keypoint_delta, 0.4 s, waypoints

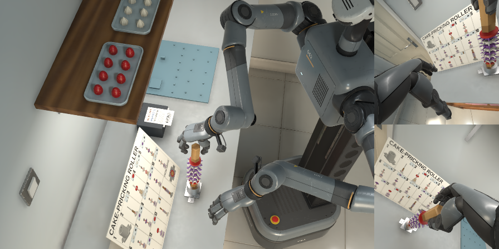R 38 1322 782, 4 100 -2, -97 4 22, 42, tips 16 18 123, 26 76 125, 6 76 124, -13 41 65. L 151 1388 600, -1 100 0, 96 1 28, 96, tips 17 13 122, 29 -106 123, 6 -107 125, -18 -107 121. Base. Camera 2437, 1 83 56, 100 -1 0

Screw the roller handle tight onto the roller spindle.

R497500494502498564513503462t500499500i500501500m500500500r500500502 L500500500500500500500500500 B500500500
